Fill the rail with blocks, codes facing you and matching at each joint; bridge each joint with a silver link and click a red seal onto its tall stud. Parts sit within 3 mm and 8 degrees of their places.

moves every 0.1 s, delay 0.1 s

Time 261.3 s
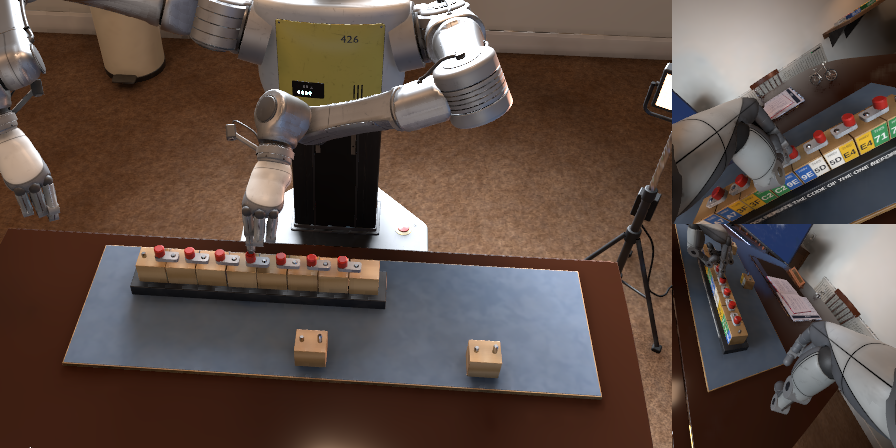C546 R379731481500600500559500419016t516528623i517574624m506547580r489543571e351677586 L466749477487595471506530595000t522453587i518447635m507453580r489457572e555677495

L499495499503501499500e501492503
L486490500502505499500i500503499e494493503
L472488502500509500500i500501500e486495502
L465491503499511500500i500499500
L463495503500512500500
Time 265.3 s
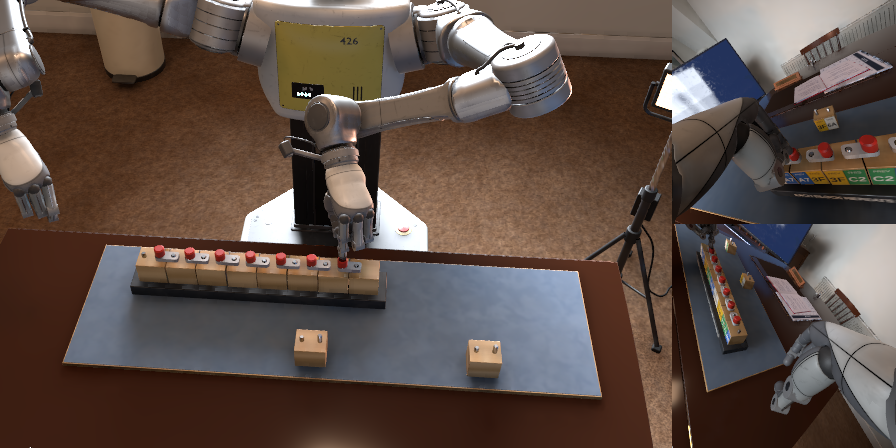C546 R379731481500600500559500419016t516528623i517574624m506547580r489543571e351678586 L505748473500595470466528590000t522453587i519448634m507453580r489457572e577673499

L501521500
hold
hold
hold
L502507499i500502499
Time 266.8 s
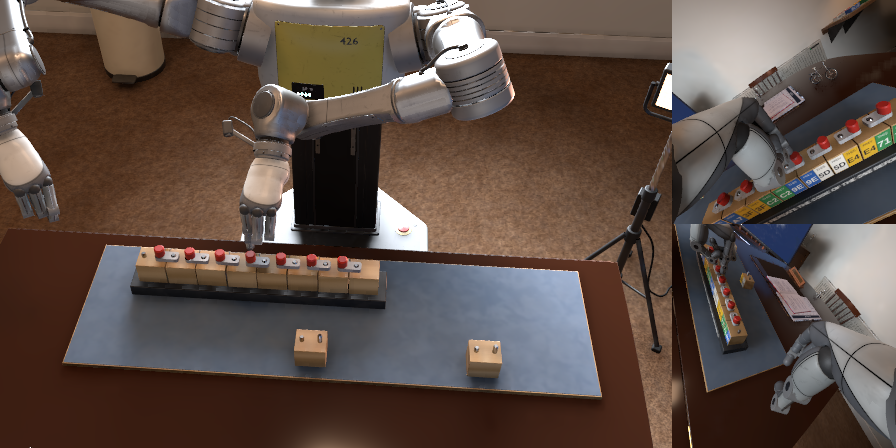C546 R379731480500600500559500419016t516528623i517574624m506547580r489543571e351678586 L464745476489596474509527596000t522453587i519449634m507453580r489457572e555673497

L468499503499511501500i500499500e483505499
L468499503500511501500i500499500e483506499
L468498502500511501500e484506499
L468499502500511501500i500498501e484505500
L468499503500511501500
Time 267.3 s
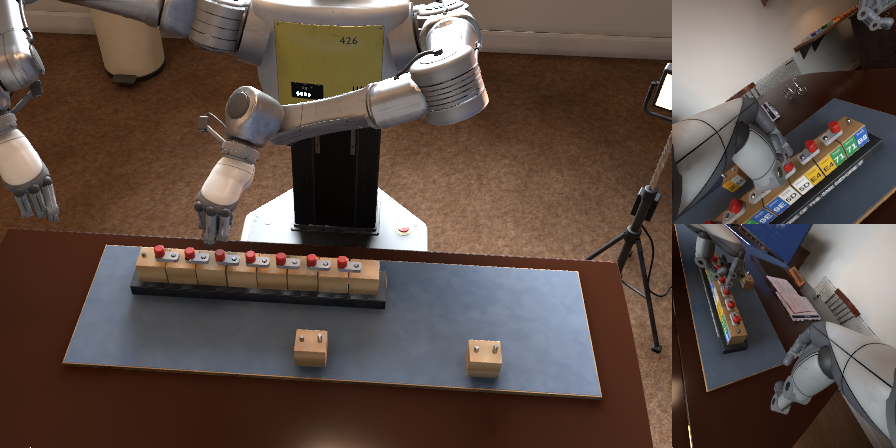C546 R379731480500600500559500419016t516528623i517574624m506547580r489543571e351677586 L446745477484596477527527592000t522453587i519451634m507453580r489457572e546676496

L468498503499511501500
L469498502499511501500
L471501502500510501500
L476505502500508501500e485509500
L486509502500505501500
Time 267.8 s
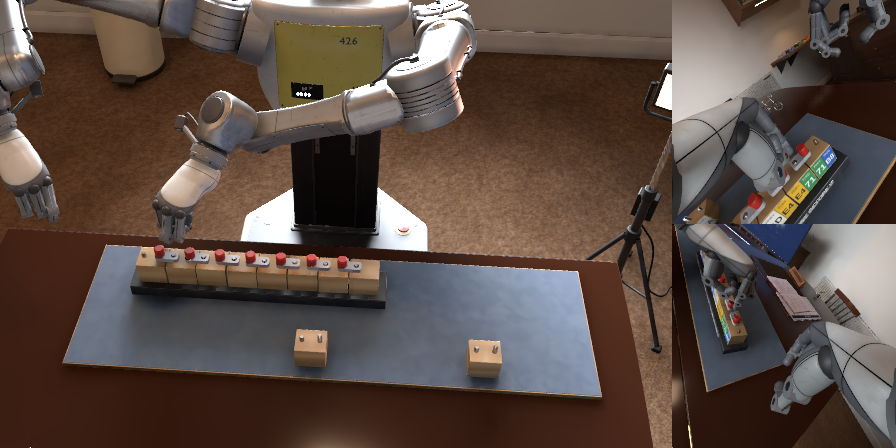C546 R379731480500600500559500419016t516528623i517574624m506547580r489543571e351678586 L429746478479596480544527586000t522453587i519449634m507453580r489457572e537679496

L496511501
L501513501
L502517501i499499500
L501517500
hold
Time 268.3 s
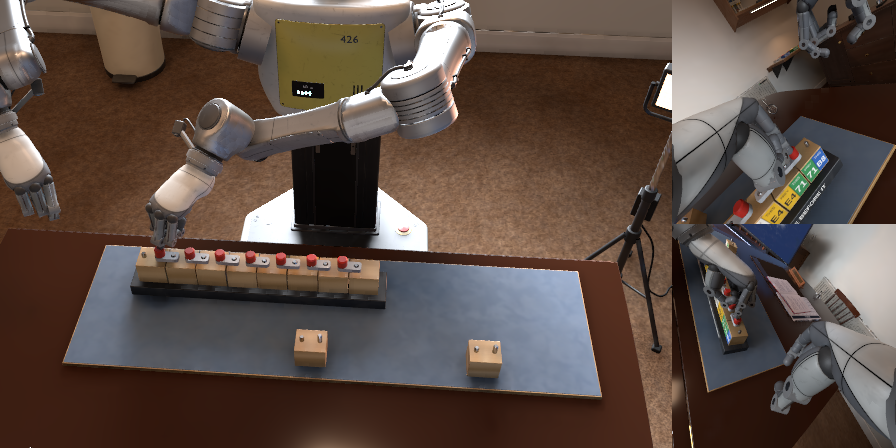C546 R379731481500600500559500419016t516528623i517574624m506547580r489543571e351677586 L426749478477595480546529584000t522453587i519448635m507453580r489457572e535683496

L501516499
L501516500
L501514500i500499500
L501504500
L509494500501498498500e503489503
L546489499501486499500e524481501
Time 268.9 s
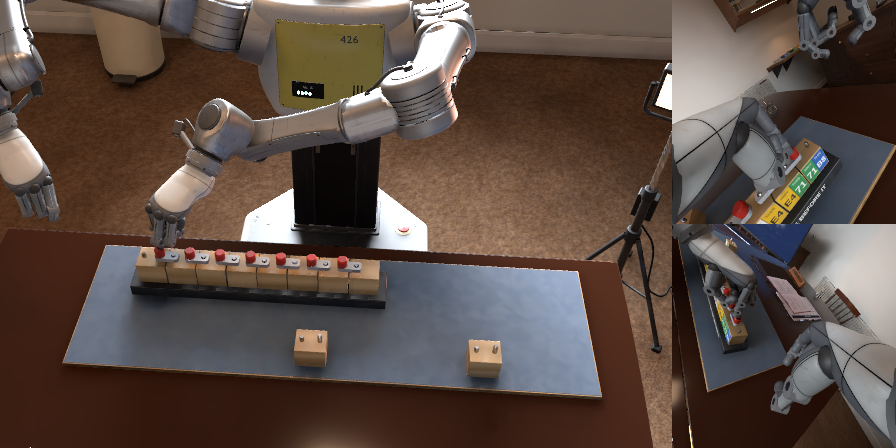C546 R379731481500600500559500419016t516528623i517574624m506547580r489543571e351677586 L426749478477595480546529584000t522453587i519449634m507453580r489457572e535683496

L583487499500474500500i499499500e543480499
L579491499500476500500i500499500e539484500
L552497499500484499500
L535500499500487498500i500499500
L532500499500488498500i500499500
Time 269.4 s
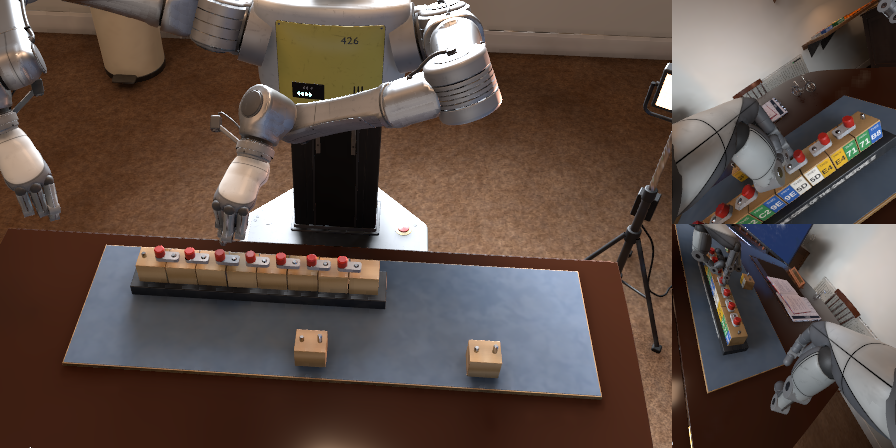C546 R379731481500600500559500419016t516528623i517574624m506547580r489543571e351678586 L456745477484595475518528594000t522453587i519451633m507453580r489457572e551675496

L534499500500489499500e514495502
L535499500500489499500i500499500e515494502
L535499500501489499500e515496502
L534499499501489499500e516497502
L533499499500489500500e516497502
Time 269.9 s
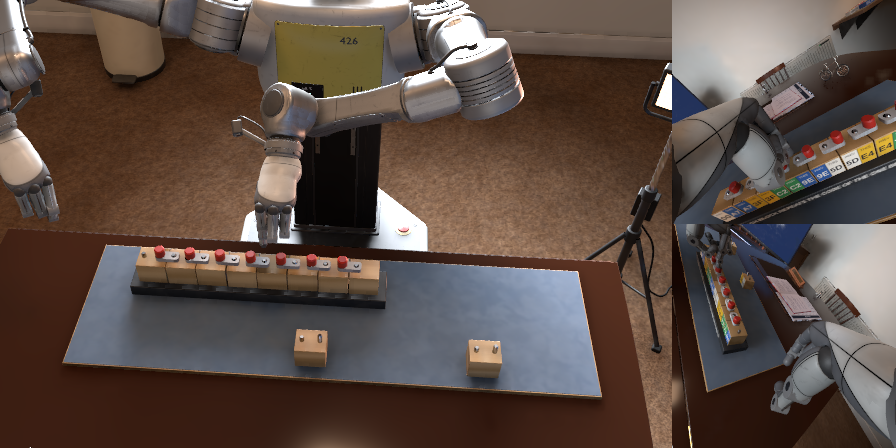C546 R379731481500600500559500419016t516528623i517574624m506547580r489543571e351678586 L473745476490596472499528596000t522453587i519452633m507453580r489457572e560673497

L533499499500489500500e515498502
L534500499500489499500e516498502
L534500500500489499500e516500502
L533499500500489499500e516499503
L533499499500489499500e515497504
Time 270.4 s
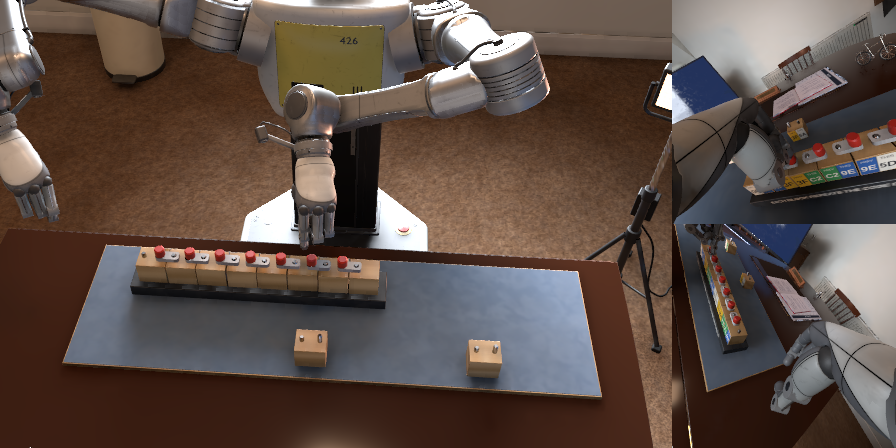C546 R379731481500600500559500419016t516528623i517574624m506547580r489543571e351678586 L491745475496596471480527594000t522453587i519452633m507453580r489457572e569672498

L531502499500490499500
L526505500500492500500
L516510500500495500500
L505513500
L500516501i500499500
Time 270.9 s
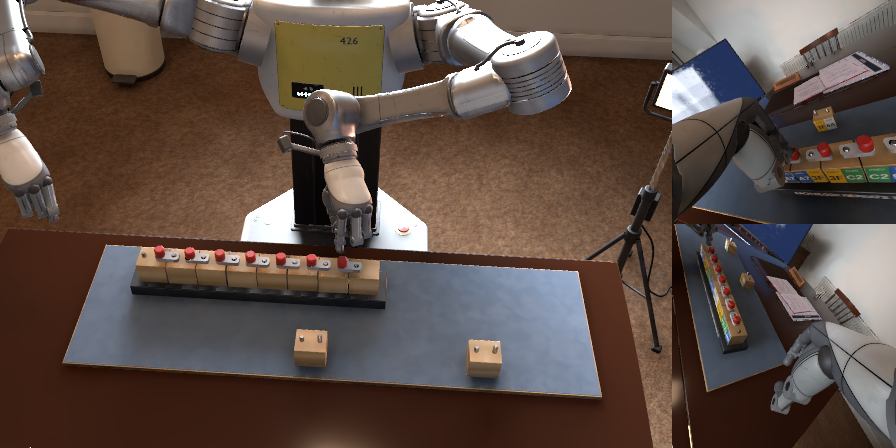C546 R379731481500600500559500419016t516528623i517574624m506547580r489543571e351678586 L505748474500596471466527590000t522453587i519452633m507453580r489457572e577673499

L500518502i500499500
L501520500
Li499499501
hold
Li499498501
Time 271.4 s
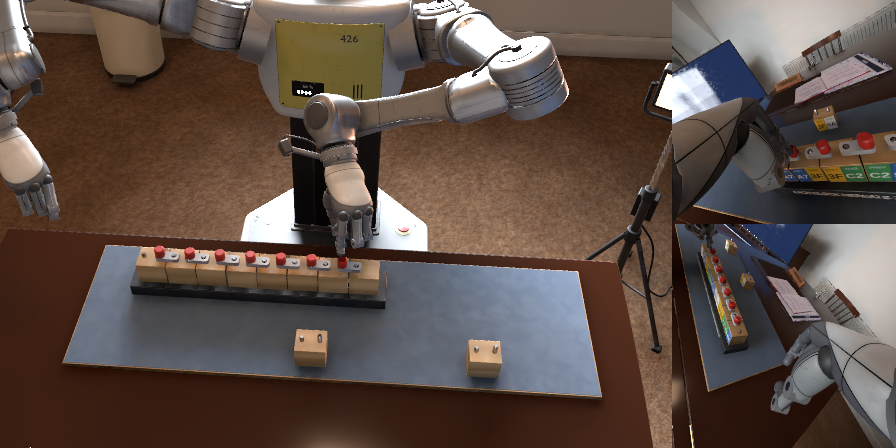C546 R379731481500600500559500419016t516528623i517574624m506547580r489543571e351677586 L505749475500595468465530589000t522453587i519451633m507453580r489457572e576675498

Rt500499500i500501500 L501518499i499496501
Rt499495500i499504500 L501507499e498499500
Rt499492500i499508500 L502494499i499496501e501489505
Rt498489502i499510502 L502485499i499498501
Rt498489505i500511505 L503477500501500500500i500501500
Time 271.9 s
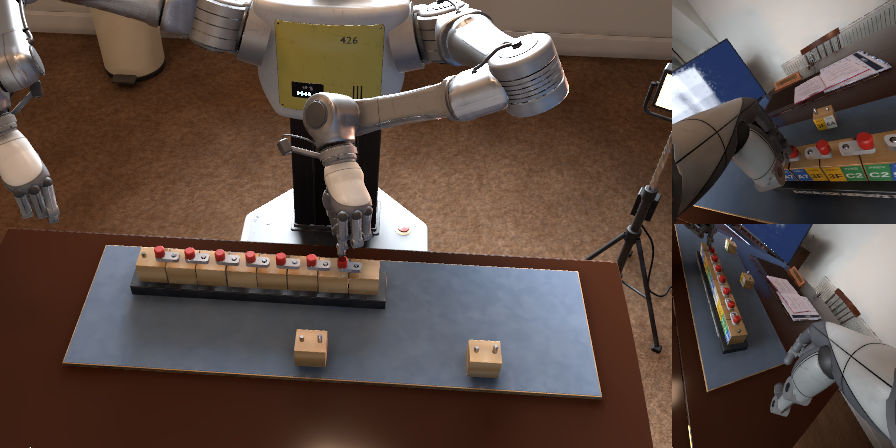C546 R379732480500600500559500419022t515524623i517578624m506547580r489543571e351678586 L505748474501596471465528590000t522453587i518448634m507453580r489457572e577673499

Ri500508505 L517478496504500500500
L532481488508500500500
L542478483511499501500
L545473482512499501500e548489529
L544472483511500501500e542489530
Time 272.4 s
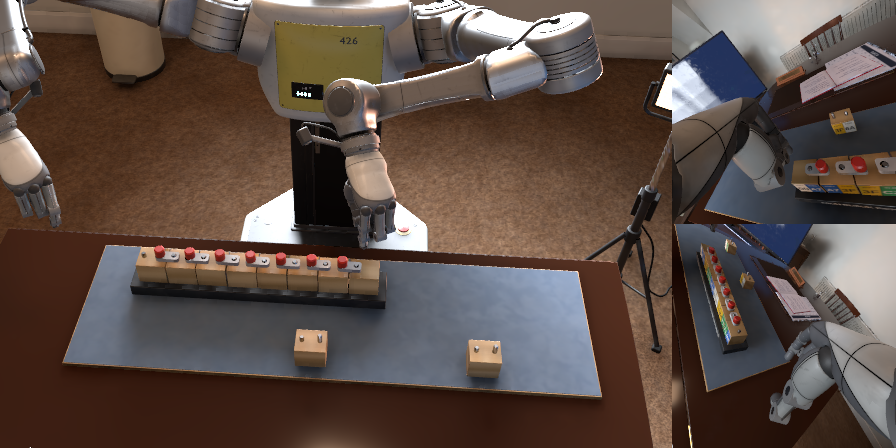C546 R379731480500600500559500419038t513514628i516589629m506547580r489543571e351678586 L517737470501598481465518592000t522453587i519449634m507453580r489457572e593667507

Rt500499500 L541474484510500500500
L534482487509500500500
L525490490506500500500
L514496494503499500500
hold
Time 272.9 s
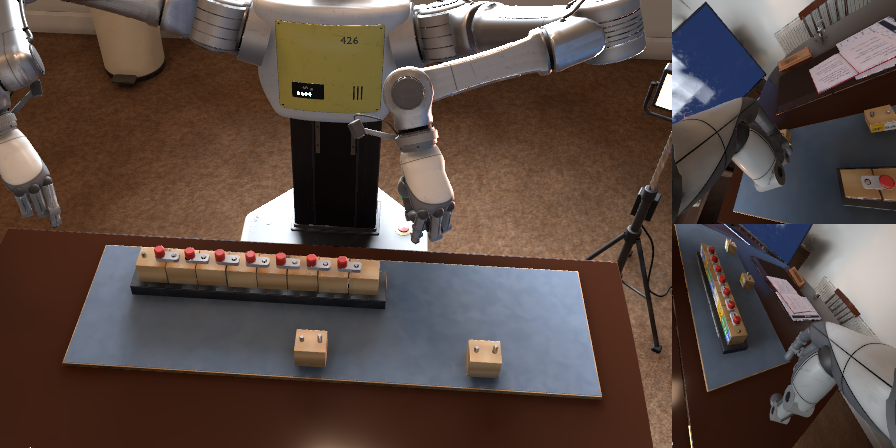C546 R379731481500600500559500419039t513513628i516589629m506547580r489543571e351677586 L536727462500600499465501594000t522453587i519449634m507453580r489457572e610664520

L501499501
hold
Li500499500
Lt499499508i499491503m500500504r500500501
Lt496508531i500470505m499498521r500501514
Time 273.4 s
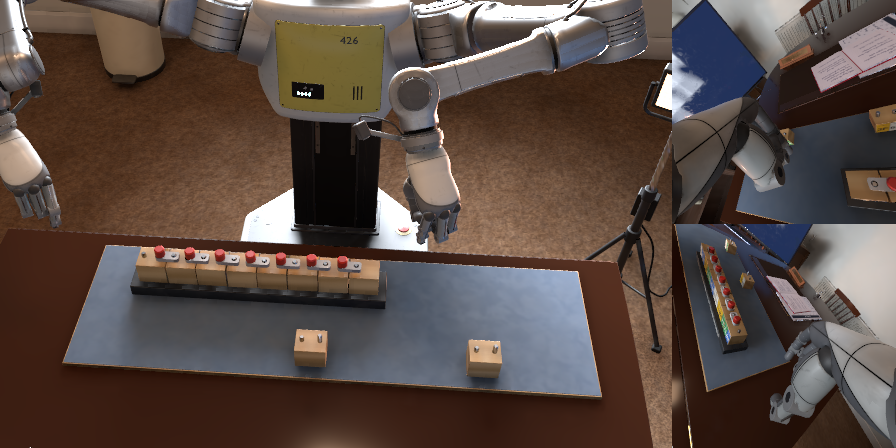C546 R379731481500600500559500419039t513513628i516589629m506547580r489543571e351677586 L537726462500600500464500593000t522453587i519449634m507453580r489457572e611664520

Lt490532546i502451504m498477545r499491539
Lt488552537i505450499m499443548r498452557
Lt491547517i506467497m501439532r498433545
Lt495530501i505480496r501441520
Lt498513498m501481500r502474501
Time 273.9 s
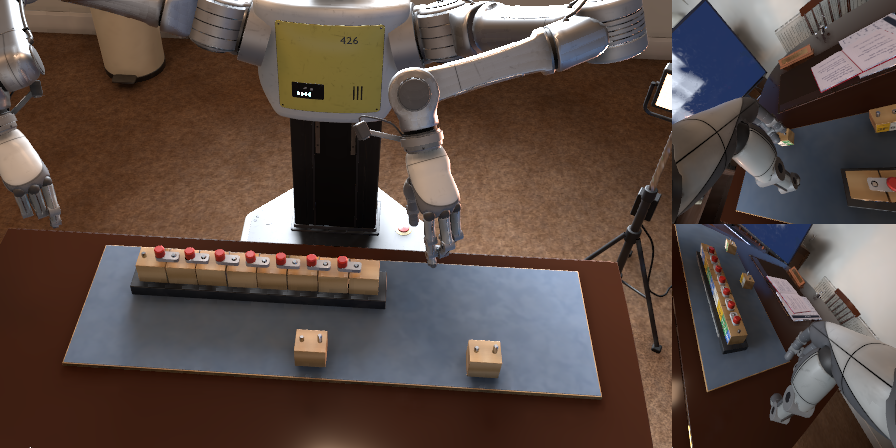C546 R379731480500600500559500419039t513513628i516589629m506547580r489543571e351677586 L537726462500600500464500593080t511497635i522397638m505406635r487418631e611664520

Lm500494500r501489498
Lr500495499
hold
hold
hold
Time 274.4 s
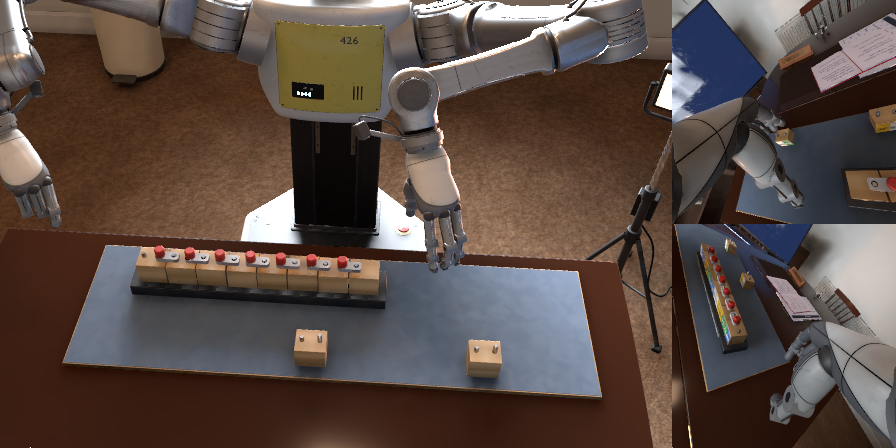C546 R379731480500600500559500419039t513513628i516589629m506547580r489543571e351677586 L537726462500600500464500593104t509510633i525389635m506387635r488387631e611664520

hold
hold
hold
hold
hold
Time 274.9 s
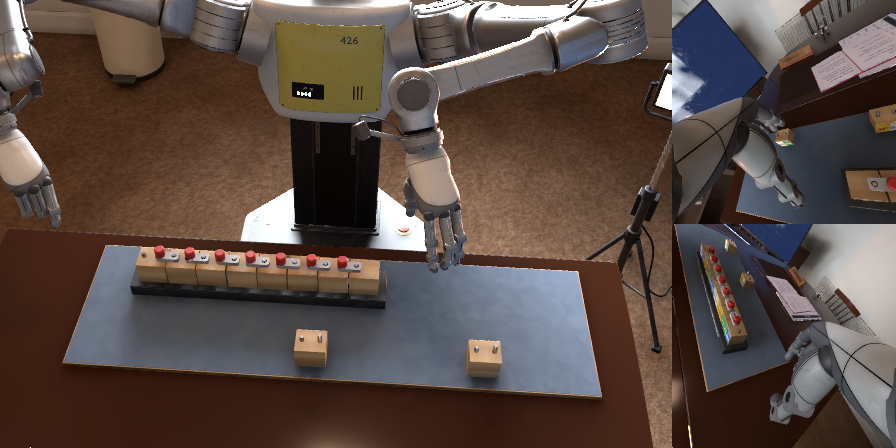C546 R379731480500600500559500419039t513513628i516589629m506547580r489543571e351677586 L537726462500600500464500593104t509510633i525389635m506387635r488387631e611664520

hold
hold
hold
hold
hold
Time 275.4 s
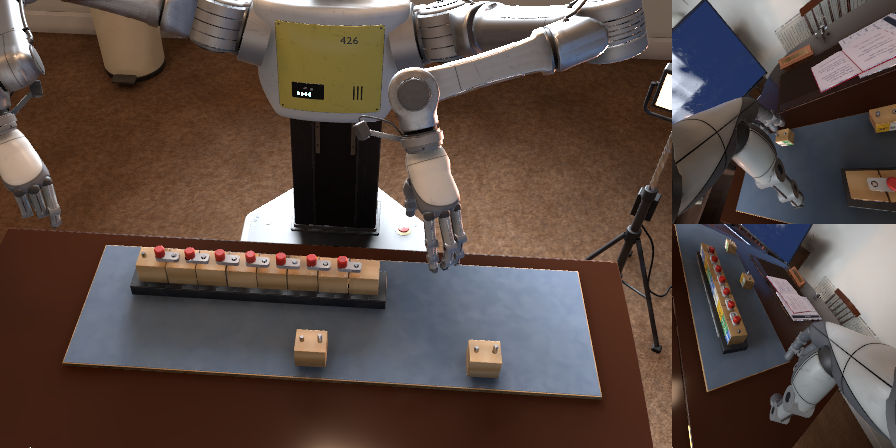C546 R379731480500600500559500419039t513513628i516589629m506547580r489543571e351677586 L537726462500600500464500593104t509510633i525389635m506387635r488387631e611664520

done
